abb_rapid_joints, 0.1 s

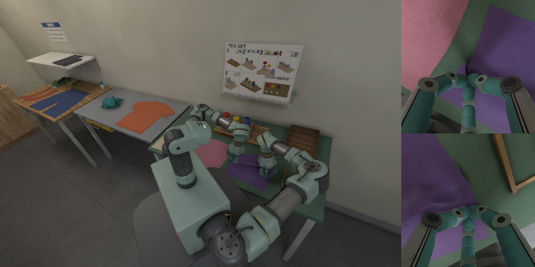R joints 94 -2 -106 85 -117 101 -9, 465 49 27, 1 -17 -99, -45 -88 14, 0, tips 0 -6 146, 6 4 147, -6 4 147. L joints 82 48 -90 124 -132 118 39, 372 232 31, -13 10 -99, 99 5 -13, 0, tips 0 8 143, 6 -4 142, -4 -1 139. Torso joints 271. Base. Camera -35 -350 892, 27 70 -66, 88 -46 -13
T_ROB_R: MoveAbsJ [94.4,-1.6,-106.2,84.9,-117.1,100.8,-9.1], vmax, fine, tool0;
T_ROB_R: g_MoveTo 0.0;
T_ROB_R: Set_thumb [0.0,-6.3,146.2];
T_ROB_R: Set_index [5.7,3.7,147.4];
T_ROB_R: Set_middle [-5.8,3.5,146.8];
T_ROB_L: MoveAbsJ [82.0,48.3,-89.8,124.3,-131.6,117.9,38.9], vmax, fine, tool0;
T_ROB_L: g_MoveTo 0.0;
T_ROB_L: Set_thumb [0.0,7.9,142.5];
T_ROB_L: Set_index [5.8,-4.0,141.7];
T_ROB_L: Set_middle [-3.8,-1.1,139.5];
Set_torso [271.0];
Set_base [0.0,0.0,0.0];

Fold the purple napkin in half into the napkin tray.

T_ROB_R: MoveAbsJ [95.0,-1.5,-106.0,84.4,-116.5,101.2,-9.8], vmax, fine, tool0;
T_ROB_R: g_MoveTo 9.9;
T_ROB_R: Set_thumb [0.0,-12.2,146.2];
T_ROB_R: Set_index [10.7,5.7,146.4];
T_ROB_R: Set_middle [-10.8,6.5,146.8];
T_ROB_L: g_MoveTo 23.9;
T_ROB_L: Set_thumb [0.0,-13.9,127.2];
T_ROB_L: Set_index [-21.1,11.9,117.3];
T_ROB_L: Set_middle [19.2,10.9,119.2];
Set_base [-0.1,-0.1,0.0];
